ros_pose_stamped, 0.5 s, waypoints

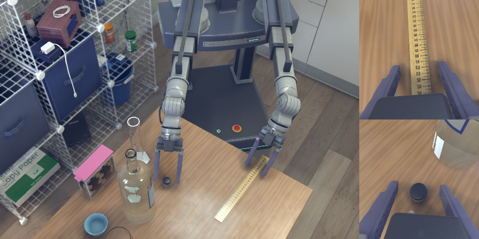R 751 -390 37, 67 -21 -72, -30 -95 0, 61. L 750 -81 23, 43 -46 -77, -73 -68 0, 56. Camera 1457 -468 1240, -61 10 -78, 17 99 0
right_pose: {position: {x: 0.7508, y: -0.3898, z: 0.0370}, orientation: {x: 0.915, y: -0.140, z: 0.373, w: 0.057}}
right_gripper: {position: 0.0612}
left_pose: {position: {x: 0.7500, y: -0.0807, z: 0.0231}, orientation: {x: 0.864, y: -0.376, z: 0.308, w: 0.133}}
left_gripper: {position: 0.0560}

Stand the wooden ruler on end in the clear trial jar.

right_pose: {position: {x: 0.7508, y: -0.3899, z: 0.0375}, orientation: {x: 0.916, y: -0.140, z: 0.372, w: 0.057}}
left_pose: {position: {x: 0.7541, y: -0.0855, z: 0.0173}, orientation: {x: 0.869, y: -0.378, z: 0.294, w: 0.126}}
left_gripper: {position: 0.0496}
